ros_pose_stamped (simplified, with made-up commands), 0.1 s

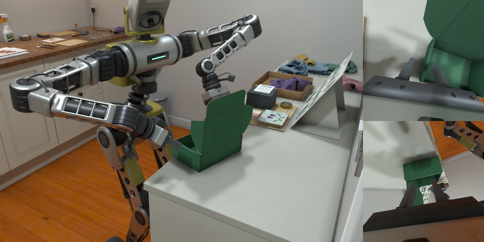R 380 -211 110, 9 77 -63, -99 11 0, 41. L 391 75 95, 55 -5 -84, -2 -100 4, 47. Base. Camera 976 -843 597, -60 68 -43, 75 66 1
right_pose: {position: {x: 0.3800, y: -0.2113, z: 0.1101}, orientation: {x: -0.602, y: 0.673, z: 0.287, w: 0.320}}
right_gripper: {position: 0.0405}
left_pose: {position: {x: 0.3906, y: 0.0750, z: 0.0955}, orientation: {x: 0.958, y: -0.005, z: 0.286, w: 0.024}}
left_gripper: {position: 0.0469}
base: {forward: 0.0000, left: 0.0000, turn_left: 0.000}

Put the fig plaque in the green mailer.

right_pose: {position: {x: 0.3497, y: -0.2073, z: 0.1025}, orientation: {x: -0.608, y: 0.681, z: 0.275, w: 0.302}}
left_pose: {position: {x: 0.3912, y: 0.1083, z: 0.1212}, orientation: {x: 0.966, y: 0.128, z: 0.222, w: 0.037}}
left_gripper: {position: 0.0619}
base: {forward: 0.0001, left: 0.0001, turn_left: 0.000}
